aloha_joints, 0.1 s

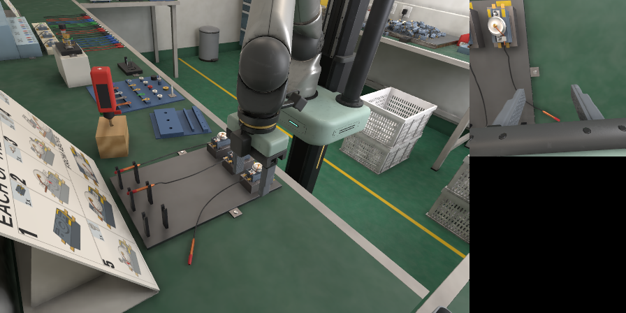R joints -20 35 21 96 -14 52 44, 474 315 134, -3 0 -100, -5 100 0, 66. Torso joints 465. Base. Camera 772 632 503, -50 -63 -60, -82 57 8
[-0.352, 0.617, 0.369, 1.682, -0.243, 0.915, 0.763, 0.60, 0.465, 0.000, 0.000, 0.000]

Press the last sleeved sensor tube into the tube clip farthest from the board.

[-0.278, 0.701, 0.394, 1.608, -0.238, 0.987, 0.595, 0.24, 0.465, 0.000, 0.000, 0.000]
